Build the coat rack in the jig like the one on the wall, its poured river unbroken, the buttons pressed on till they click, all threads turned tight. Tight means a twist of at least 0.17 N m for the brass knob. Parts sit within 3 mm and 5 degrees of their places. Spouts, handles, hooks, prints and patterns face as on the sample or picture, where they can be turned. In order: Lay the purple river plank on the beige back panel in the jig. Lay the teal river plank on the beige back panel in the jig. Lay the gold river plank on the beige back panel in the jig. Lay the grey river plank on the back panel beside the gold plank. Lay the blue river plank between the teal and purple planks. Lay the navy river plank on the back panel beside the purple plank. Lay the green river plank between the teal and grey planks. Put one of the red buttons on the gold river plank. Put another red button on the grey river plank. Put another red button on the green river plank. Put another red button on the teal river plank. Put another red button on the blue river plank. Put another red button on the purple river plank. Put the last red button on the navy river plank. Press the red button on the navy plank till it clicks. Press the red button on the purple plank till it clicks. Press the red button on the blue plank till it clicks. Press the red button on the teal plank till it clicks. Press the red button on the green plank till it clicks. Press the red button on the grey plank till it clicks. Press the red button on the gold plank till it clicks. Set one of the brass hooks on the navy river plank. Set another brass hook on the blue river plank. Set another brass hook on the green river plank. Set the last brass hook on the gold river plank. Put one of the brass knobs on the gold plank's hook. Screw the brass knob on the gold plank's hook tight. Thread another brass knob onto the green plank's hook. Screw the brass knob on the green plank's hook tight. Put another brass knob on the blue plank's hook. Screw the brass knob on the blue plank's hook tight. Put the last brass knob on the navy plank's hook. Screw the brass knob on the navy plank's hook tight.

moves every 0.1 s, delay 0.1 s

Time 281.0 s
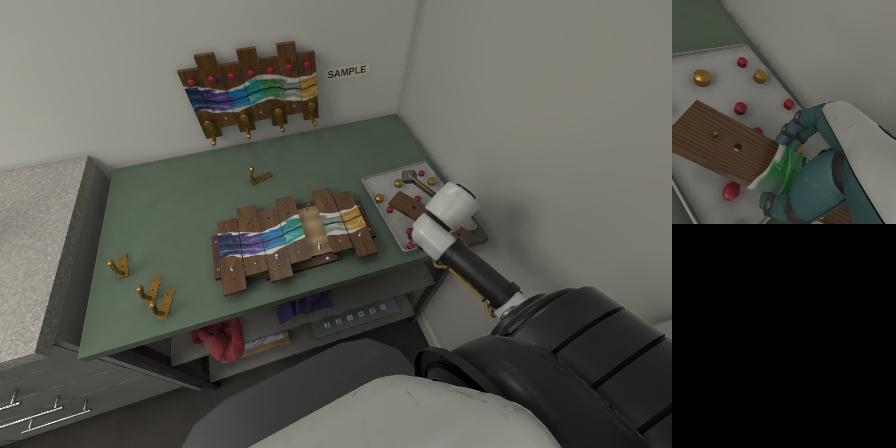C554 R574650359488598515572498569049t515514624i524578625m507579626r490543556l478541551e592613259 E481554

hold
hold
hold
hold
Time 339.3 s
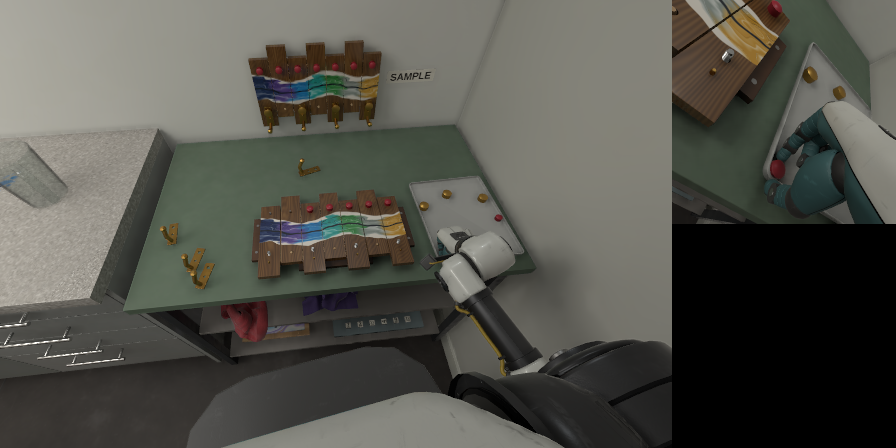C554 R569666344514599502489500599010t515527624i515562626m506543574r490540566l479539560e585620242 E486554

Rt500499500i501493500
Rt500503499i500496498
Rt501508498i501492497m500500498r500500498l500500498
Rt502514497i502490496m500500497r500500497l501500497
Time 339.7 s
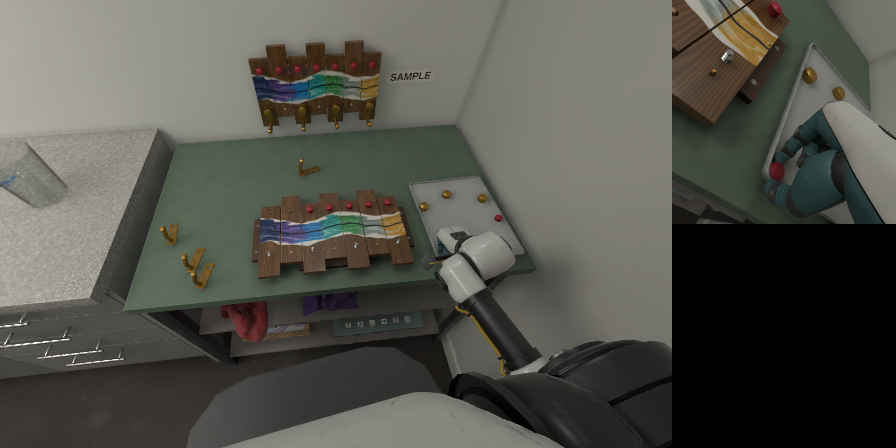C554 R569666344514599502489500599009t515527624i516559625m506544574r490540566l479539559e585620242 E486554

Rt501513497m500500497
Rt501513497i502490497m500500497r500500497l501501497
Rt501512497m500500497r500500497
Rm500500497l500500498
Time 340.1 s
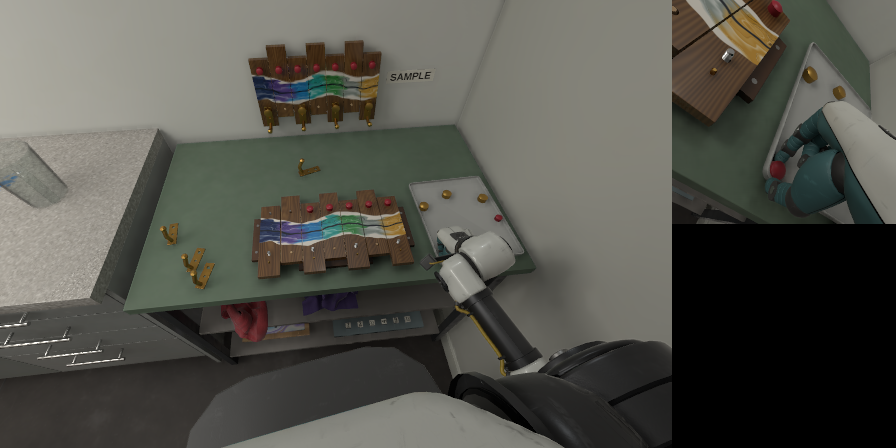C554 R569666344514599501489500599008t515529624i516559625m507544570r490540562l479540556e585620242 E486554

R499496500m500500497r500500497l500500498
R499489500
R494482502500497500500i501489496m500500497r500501497l500501498
R484478505500492500500m500500497l500501498
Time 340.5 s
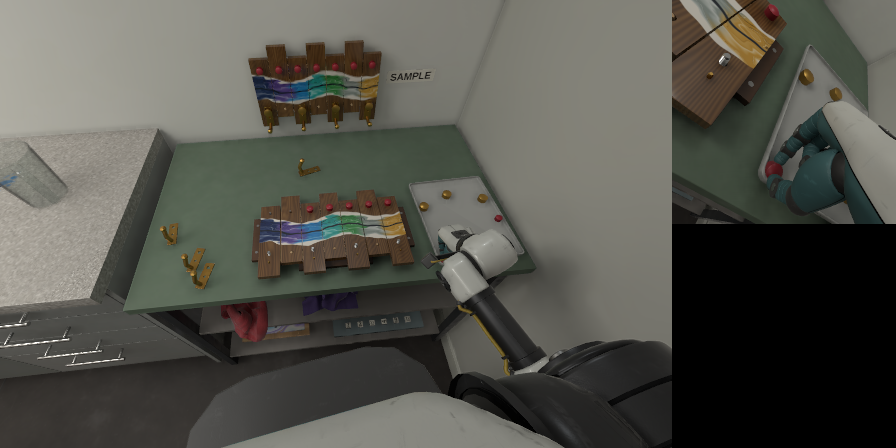C554 R569662344514599502488500599000t516537622i517553623m507544566r490540559l479540553e587618243 E486554

R470477510500485500500t500500501i500499500m500501498r500501499
R457480514500479500500t500499500i500500501m500501500r500502500l500501500
R451485516500476500500t499498502i499504503m499499510r500500509l501498508
R466491512500483500500t499500502i499502502
